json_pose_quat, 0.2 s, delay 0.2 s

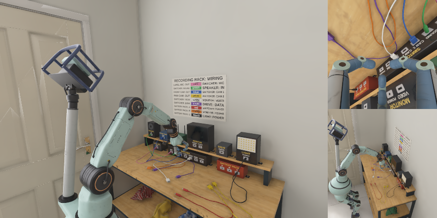R 591 -8 122, 37 -8 -93, 91 21 35, 35, tips 0 -25 132, 22 13 133, -22 13 133. Base. Camera -327 -722 628, 72 68 -15, 68 -73 -5
{"arm": {"position": [0.591, -0.008, 0.122], "rotation": [0.172, 0.623, 0.758, 0.088], "gripper": 0.035, "thumb": [0.000, -0.025, 0.132], "index": [0.022, 0.013, 0.133], "middle": [-0.022, 0.013, 0.133]}, "base": [0.000, 0.000, 0.000]}

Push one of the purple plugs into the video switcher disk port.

{"arm": {"position": [0.558, -0.015, 0.123], "rotation": [0.161, 0.835, 0.526, 0.018], "thumb": [0.000, -0.025, 0.133]}}
